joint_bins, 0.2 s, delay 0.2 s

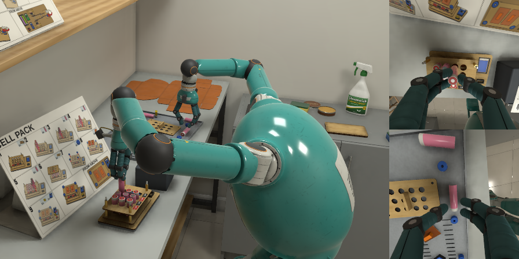R joints 44 100 -4 122 103 -95 -128, 396 -369 59, 1 0 -100, -99 16 -1, 22, tips 0 -20 146, 12 19 146, -12 19 147. L joints 128 78 -80 111 -71 97 -33, 463 226 128, 1 8 -100, -8 -99 -8, 8, tips 0 14 145, 12 -11 147, -12 -12 146. Torso joints 382. Base. Camera 27 1426 858, 17 -90 -41, -98 -21 6

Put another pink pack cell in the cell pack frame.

125 125 125 130 122 132 129 45 128 128 128 128 128 128 128 128 128 126 129 128 130 126 125 129 0 128 128 128 128 128 128 128 128 128 128 128 128 128
